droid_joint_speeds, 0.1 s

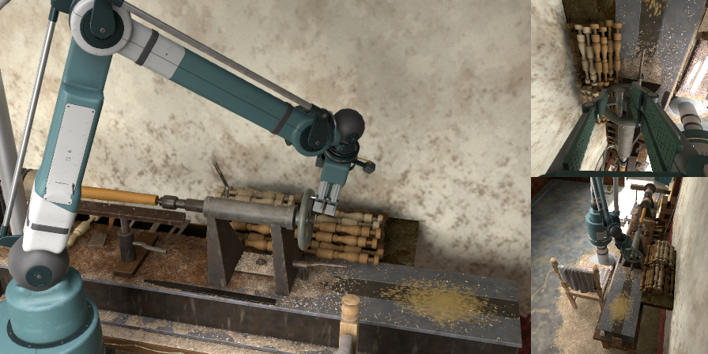R joints -2 21 124 25 90 -153, 787 155 285, -1 42 -91, -43 -82 -38, 50. Torso joints 174. Camera 246 -1465 1274, 19 86 -48, 97 -23 -1

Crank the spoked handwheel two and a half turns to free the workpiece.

[0.00, 0.00, 0.00, 0.00, 0.00, 0.00, 0.94, 0.000]
